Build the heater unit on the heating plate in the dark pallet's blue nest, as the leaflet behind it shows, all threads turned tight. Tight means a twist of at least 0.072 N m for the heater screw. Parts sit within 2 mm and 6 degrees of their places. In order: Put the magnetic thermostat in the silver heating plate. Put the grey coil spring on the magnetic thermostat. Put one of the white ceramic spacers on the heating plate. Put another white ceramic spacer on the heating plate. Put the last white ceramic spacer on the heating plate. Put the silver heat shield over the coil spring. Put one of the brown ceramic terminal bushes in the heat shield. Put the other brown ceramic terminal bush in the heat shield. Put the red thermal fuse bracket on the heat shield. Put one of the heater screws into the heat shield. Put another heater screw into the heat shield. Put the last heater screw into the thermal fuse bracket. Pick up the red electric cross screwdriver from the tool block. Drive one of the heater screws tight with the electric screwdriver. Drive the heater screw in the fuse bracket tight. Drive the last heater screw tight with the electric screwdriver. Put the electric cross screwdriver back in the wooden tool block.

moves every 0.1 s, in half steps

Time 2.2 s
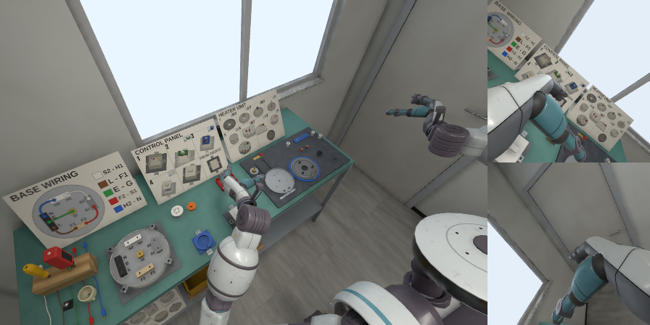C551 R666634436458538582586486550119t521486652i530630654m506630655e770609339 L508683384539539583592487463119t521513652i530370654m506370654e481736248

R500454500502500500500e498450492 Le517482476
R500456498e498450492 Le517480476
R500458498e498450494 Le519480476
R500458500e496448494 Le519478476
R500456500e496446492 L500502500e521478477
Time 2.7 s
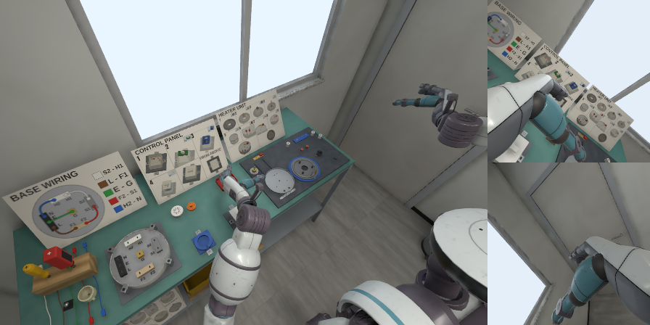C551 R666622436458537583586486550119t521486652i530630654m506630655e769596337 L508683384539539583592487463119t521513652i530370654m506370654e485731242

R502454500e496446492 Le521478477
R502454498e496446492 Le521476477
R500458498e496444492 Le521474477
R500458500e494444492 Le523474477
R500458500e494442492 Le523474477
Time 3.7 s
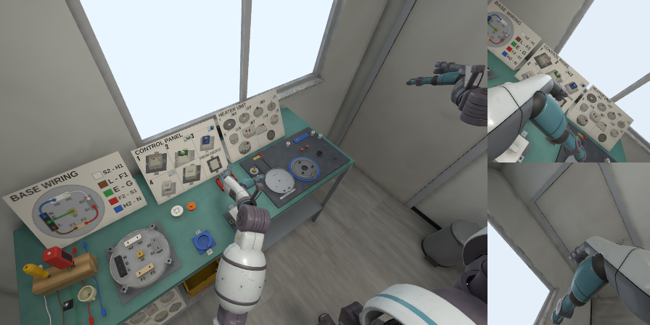C551 R666601436458537583586486550119t521486652i530630654m506630655e766566333 L508683384539539583592487463119t521513652i530370654m506370654e497718230

R500472500e492452492 Le518474484
R500476500e492460492 Le516480488
R500480500e494466492 L500500498e514484490
R500478500e494470492 Le510484492
R500484500e494474494 Le508486494
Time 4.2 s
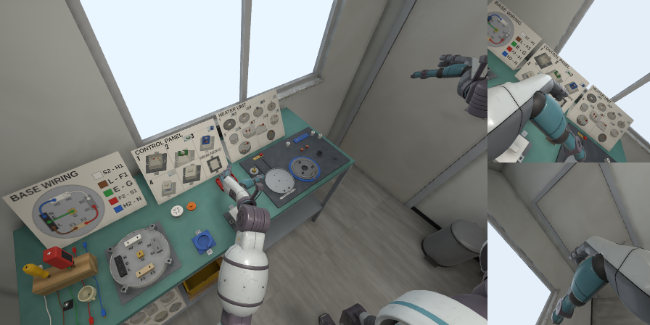C551 R666594436458537583586486550119t521486652i530630654m506630655e764556331 L508683384539539583592487463119t521513652i530370654m506370654e501712226

R500490502e494480496 L500498500
R500492502498500500500e496484496
R500494502e498490498
R500498502
hold
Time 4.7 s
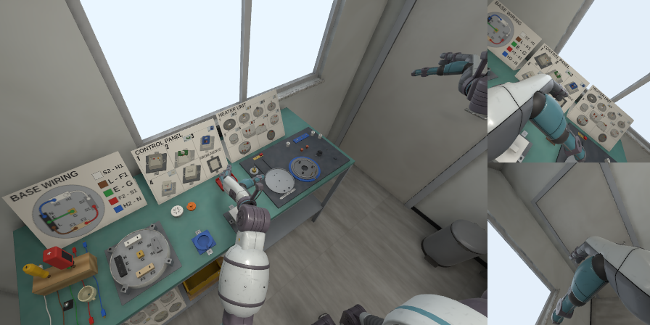C551 R666593437458539582586486550119t521486652i530630654m506630655e763552331 L508683384539539583592487463119t521513652i530370654m506370654e502711225

R500498500
R500496498
hold
hold
B501498501
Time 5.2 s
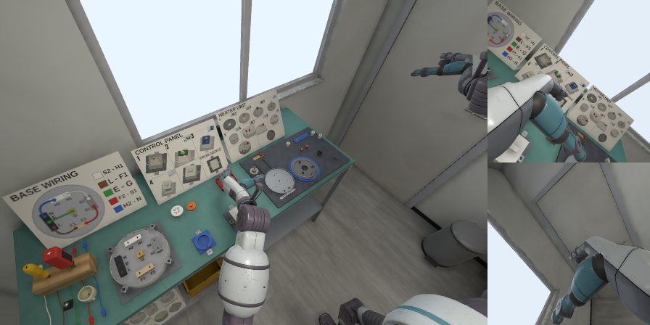C551 R665594437458538582586486550119t521486652i530630654m506630655e763553331 L508683384539539583592487463119t521513652i530370654m506370654e502711225

B503494503
B505488507
B508482510
B510477512
B513473514
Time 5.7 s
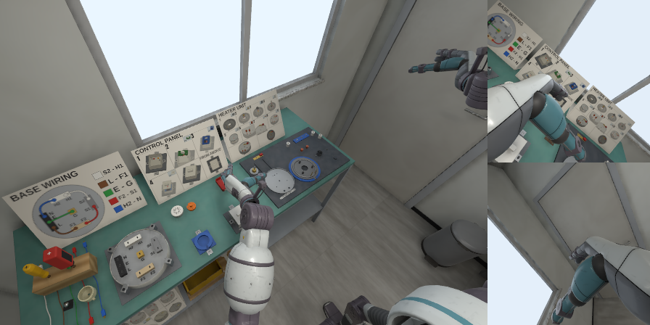C551 R666593444456538581584486552119t521486652i530630654m506630655e766553340 L510683386537539584593487466119t521513652i530370654m506370654e508711227

B514469516
B516466519
B517464520
B518463521
B517462520
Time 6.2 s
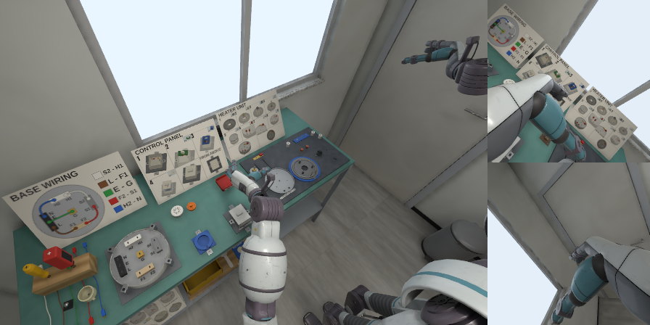C551 R665593461450538578580486558119t521486652i530630654m506630655e772553363 L514683392531539587595487472119t521513652i530370654m506370654e522711233

B517462520
B517463520
B517465519
B515467518
B513471516
